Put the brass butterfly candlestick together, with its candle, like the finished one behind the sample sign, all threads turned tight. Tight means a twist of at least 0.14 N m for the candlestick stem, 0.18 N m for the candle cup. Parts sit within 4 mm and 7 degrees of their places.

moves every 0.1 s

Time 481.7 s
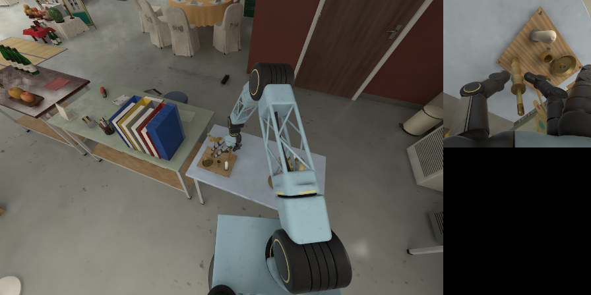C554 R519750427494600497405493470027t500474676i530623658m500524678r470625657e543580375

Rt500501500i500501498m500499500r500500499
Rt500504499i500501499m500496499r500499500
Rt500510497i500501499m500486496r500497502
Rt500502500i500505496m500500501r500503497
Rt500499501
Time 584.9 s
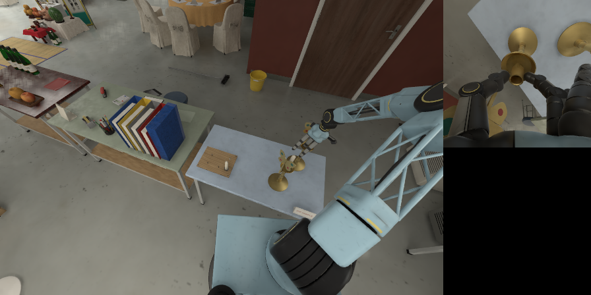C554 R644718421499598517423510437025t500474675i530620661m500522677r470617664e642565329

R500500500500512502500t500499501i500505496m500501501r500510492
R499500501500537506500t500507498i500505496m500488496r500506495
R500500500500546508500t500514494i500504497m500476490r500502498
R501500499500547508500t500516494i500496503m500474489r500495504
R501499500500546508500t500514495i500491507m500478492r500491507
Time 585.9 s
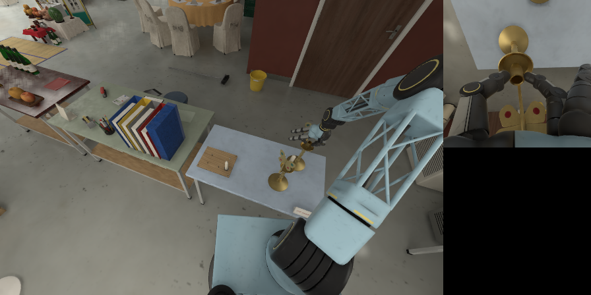C554 R644718421499599517406494533026t500473676i530621661m500523677r470621661e629559338

R501501499500454492500t500498500m500501500
R500500500500453492500t500497500m500501500
R499500500500454492500t500499500m500501500
R500500499500454493500i500504496r500504496
R500500500501454493500t500507499i500503498m500491498r500502498
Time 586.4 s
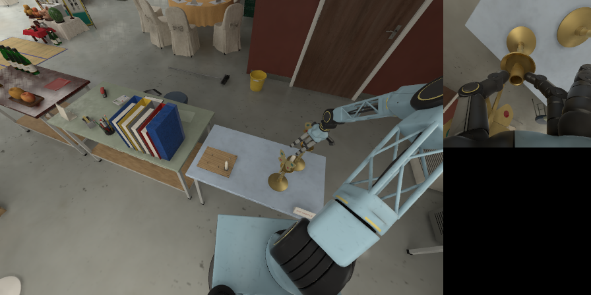C554 R644718421499599517415508448030t500472675i530621660m500525677r470622660e640564331

R500500500501475496500t500501500i500503497m500500501r500503497
R500500500500512502500i500503497m500500501
R499500501500537506500t500507498i500498501m500488496r500502498
R500500501500545508500t500517494i500492506m500474489r500498501
R500500500500547508500t500519493m500472488r500494505
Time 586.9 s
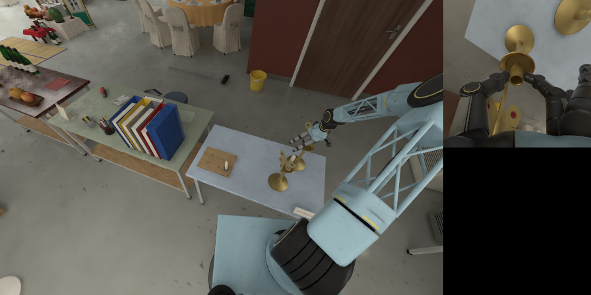C554 R644718421499598518401502484022t500476675i530619661m500521677r470617664e638563332

R501499500500547508500t500516495i500492506m500477491r500493505
R500499500499546508500t500507498i500499501m500488496r500500501
R499499500499545508500t500499501i500504497m500499500r500505496
R499499500500525504500t500498500m500500499r500505496
R499499500500489498500t500497500r500503497
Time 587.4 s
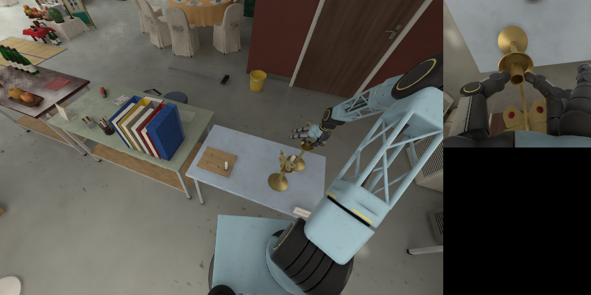C554 R644718421499599517412492546026t500474675i530619662m500523678r470615665e629559338

R500500499500463494500t500498500m500500499
R501501499500454492500t500499500i500501499m500501500
R500501500500453492500t500498500m500502500
R499500500500454492500
R501500499501455493500t500502501i500505496m500502501r500512490
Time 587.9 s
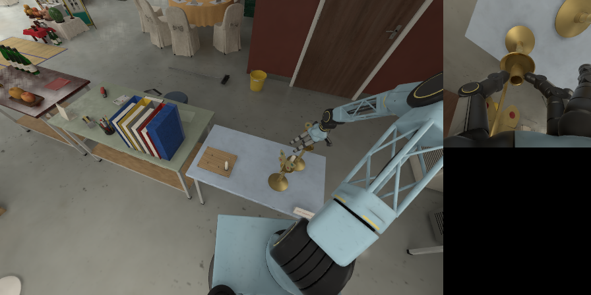C554 R644718421499599517407506464030t500472675i530620660m500525677r470613667e637563333

R501500500501455493500t500505499i500503498m500492498r500511491
Rt500500501i500504497m500500501r500511491
R499500501500511502500t500501500m500498500
R499499501500537506500t500506498i500498502m500491497r500502498
R500499500500546507500t500514495i500493506m500479492r500496504
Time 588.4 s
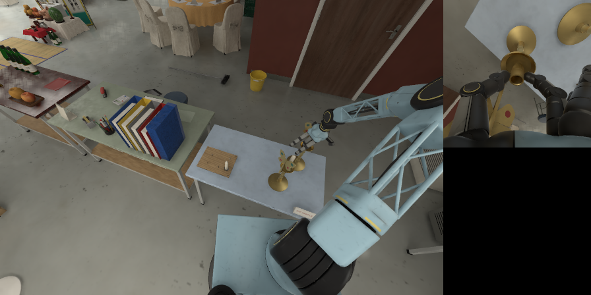C554 R644718421499598517409506459026t500474675i530624657m500524678r470624658e640564331

R500500499500547508500t500517494m500475490r500492507
R500499500500546508500t500515495i500492506m500478491
R500499499500545508500t500507498i500499501m500489496r500499501
R499499499500545508500t500499500i500504496m500500499r500505495
Rm500501500r500506495
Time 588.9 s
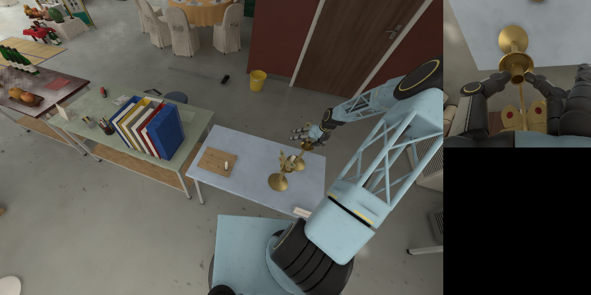C554 R644718421499598518413491548025t500475675i530619662m500524677r470619662e629559338

R499500500499489498500t500498500i500504497
R500501499499463494500t500498500
R501500499500454493500m500501500
R500500500501453492500t500498500m500502500
R499500500501454492500
